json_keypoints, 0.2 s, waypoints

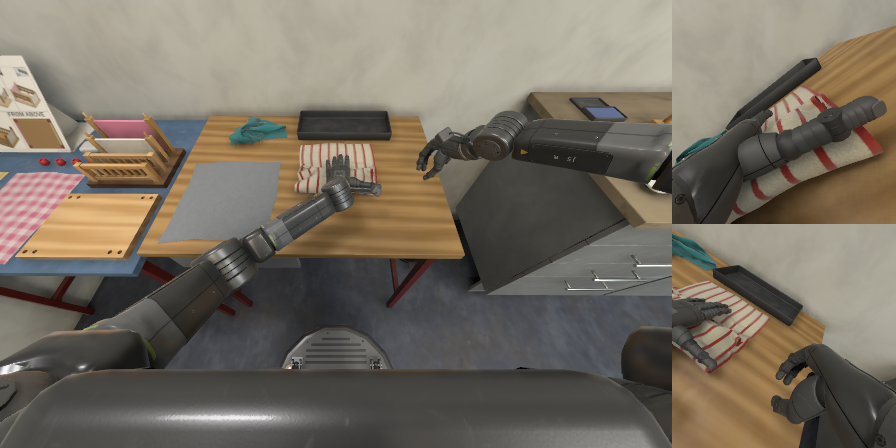R 569 -259 893, -2 20 -98, 100 9 0, 22, tips 15 28 124, 24 65 125, 7 65 126, -10 40 66, -21 39 59. L 626 -30 770, 34 -4 -94, -94 0 -34, 96, tips 123 -8 36, 26 -144 96, 5 -152 103, -17 -143 100, -40 -123 85. Base. Head 0 54. Camera 89 -2 1358, 54 0 -84, 0 -100 0
{"right": {"points": [571.9, -283.4, 1010.7, 548.4, -260.9, 893.3, 590.5, -256.9, 893.2], "thumb": [15.0, 28.1, 124.3], "index": [24.0, 65.3, 125.2], "middle": [6.7, 65.4, 125.5], "ring": [-9.6, 40.4, 65.7], "little": [-21.3, 39.1, 59.2]}, "left": {"points": [585.2, -24.6, 882.9, 572.0, -29.7, 750.4, 680.9, -29.5, 790.3], "thumb": [123.3, -7.9, 35.5], "index": [26.5, -143.8, 96.5], "middle": [4.5, -152.4, 103.0], "ring": [-17.3, -142.8, 100.3], "little": [-40.0, -123.3, 84.8]}, "base": [0.0, 0.0, 0.000], "head": [0.000, 0.949]}

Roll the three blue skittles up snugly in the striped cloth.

{"right": {"points": [571.8, -283.3, 1010.6, 548.3, -260.8, 893.2, 590.6, -256.8, 893.2], "thumb": [15.3, 28.1, 123.8], "index": [24.0, 65.5, 125.2], "middle": [6.7, 65.4, 125.6], "ring": [-9.7, 39.7, 65.0], "little": [-21.2, 39.1, 59.3]}, "left": {"points": [581.1, -24.5, 894.6, 567.9, -29.6, 762.0, 676.9, -29.3, 802.0], "thumb": [123.3, -8.4, 35.0], "index": [26.6, -143.6, 96.7], "middle": [4.4, -153.0, 102.4], "ring": [-17.5, -145.1, 96.9]}, "base": [0.2, 0.0, 0.000]}
